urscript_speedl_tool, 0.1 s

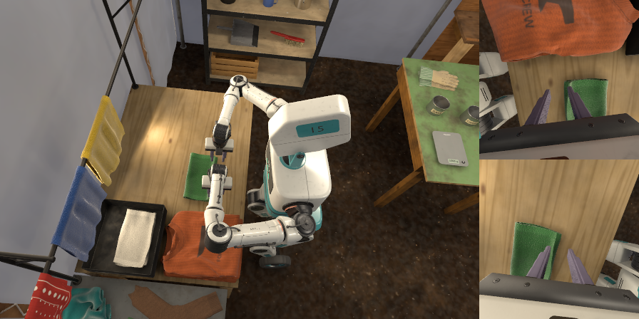R -30 1430 731, -6 100 0, 100 6 -1, 44. L -36 1431 541, -6 100 0, -100 -6 1, 44. Base. Camera 2304, 5 89 45, 100 -6 0

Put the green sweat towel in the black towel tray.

speedl(in_tool([0.024, -0.020, 0.036, 0.16, -0.06, 0.15]), a=5) # right
rq_move(162) # right
speedl(in_tool([-0.044, 0.047, 0.046, -0.12, -0.02, 0.15]), a=5) # left
rq_move(162) # left
set_base([0.000, 0.000, 0.00])
